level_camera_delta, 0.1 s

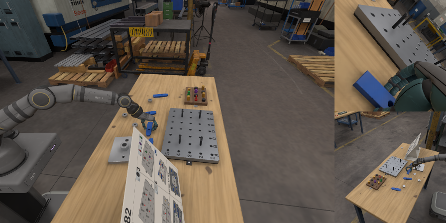R -103 620 656, 0 100 0, 100 0 -5, 32, tips 13 16 105, 17 60 106, 3 61 105. Base. Camera 633, -1 61 79, 100 1 0

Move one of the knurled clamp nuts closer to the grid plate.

R500500500500500500512t500495500i500507500m500506500
